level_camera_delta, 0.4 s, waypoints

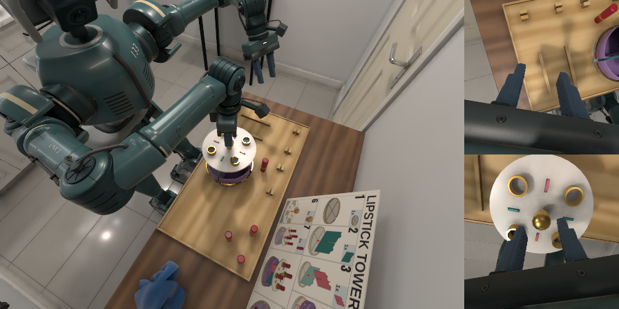R -10 503 354, 1 100 0, -6 0 -100, 40. L 115 489 589, 28 88 -38, -80 0 -60, 42. Base. Camera 701, 0 86 50, 100 0 0

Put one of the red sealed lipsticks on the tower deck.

R479523353492526469500 B500500500
